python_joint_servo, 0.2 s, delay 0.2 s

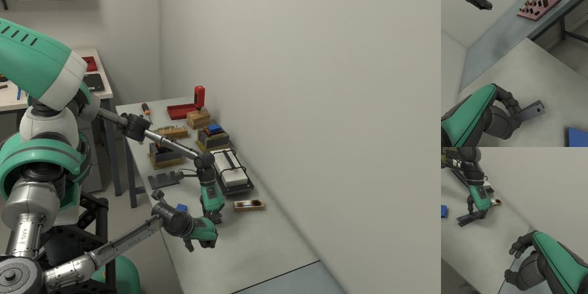R joints 83 97 -84 130 76 -50 20, 411 -318 191, 0 1 -100, 95 30 0, 30, tips 15 25 124, 24 69 126, 6 70 125, -10 40 66, -22 39 59. L joints 58 9 -64 69 66 -66 -32, 498 -90 39, -2 10 -99, -17 98 11, 6, tips 13 -36 123, 23 -56 124, 7 -59 123, -10 -41 57, -22 -41 52. Torso joints 290. Base. Camera 244 -912 1005, 26 76 -59, 96 -26 8
right.servo_j([1.442, 1.701, -1.458, 2.266, 1.331, -0.864, 0.346])
right.gripper.move(0.030)
right.move_thumb(0.015, 0.025, 0.124)
right.move_index(0.024, 0.069, 0.126)
right.move_middle(0.006, 0.070, 0.125)
right.move_ring(-0.010, 0.040, 0.066)
right.move_little(-0.022, 0.039, 0.059)
left.servo_j([1.018, 0.149, -1.124, 1.208, 1.151, -1.149, -0.556])
left.gripper.move(0.006)
left.move_thumb(0.013, -0.036, 0.123)
left.move_index(0.023, -0.056, 0.124)
left.move_middle(0.007, -0.059, 0.123)
left.move_ring(-0.010, -0.041, 0.057)
left.move_little(-0.022, -0.041, 0.052)
torso.move(0.290)
base.move(0.000, 0.000, 0.000)

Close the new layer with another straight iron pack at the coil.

right.servo_j([1.441, 1.702, -1.459, 2.266, 1.330, -0.863, 0.347])
right.move_thumb(0.015, 0.025, 0.125)
right.move_middle(0.006, 0.069, 0.125)
left.servo_j([1.020, 0.378, -1.103, 1.488, 1.176, -1.308, -0.490])
left.gripper.move(0.000)
left.move_thumb(0.019, -0.065, 0.110)
left.move_index(0.021, -0.045, 0.120)
left.move_middle(0.005, -0.045, 0.117)
left.move_ring(-0.010, -0.043, 0.056)
left.move_little(-0.022, -0.042, 0.051)
